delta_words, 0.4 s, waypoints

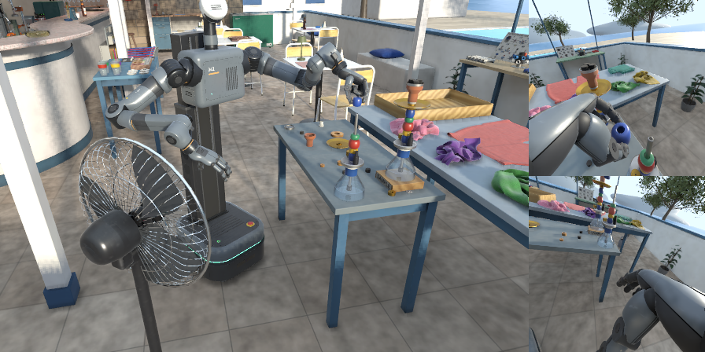R -211 660 1351, 12 94 33, 93 0 -36, 96, tips 17 -17 120, 30 110 121, 6 111 122, -18 111 119. L 360 401 1442, 1 87 -50, -100 -1 -3, 17, tips 17 -24 124, 25 -69 124, 6 -45 64, -14 -43 56. Base. Camera 1492, -1 45 89, 100 1 0

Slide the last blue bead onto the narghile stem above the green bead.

R right 0t500500500i500500500m500500500r500500500 L left 4 up 6 near 24 cw 3 close 15t503487498i499512497m500500501r500500500 B500500500
